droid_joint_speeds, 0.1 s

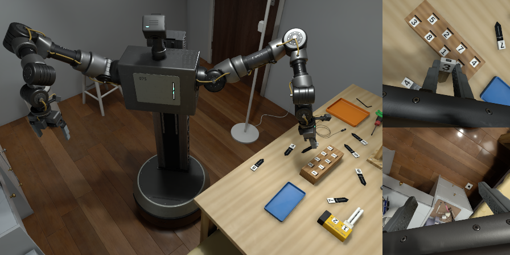R joints -32 137 44 114 -73 35 149, 451 -367 298, 0 0 -100, 0 100 0, 110. L joints 28 124 -63 116 -49 -13 -4, 200 751 149, 7 45 -89, 99 -17 0, 24. Torso joints 665. Camera 1199 310 1157, -71 -10 -70, -14 99 0

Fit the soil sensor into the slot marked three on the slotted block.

[0.00, 0.00, 0.00, -0.01, 0.00, 0.00, 0.00, 0.00, 0.85, 0.26, -1.45, -0.22, 1.68, -0.46, -1.90, 0.88, 0.000]
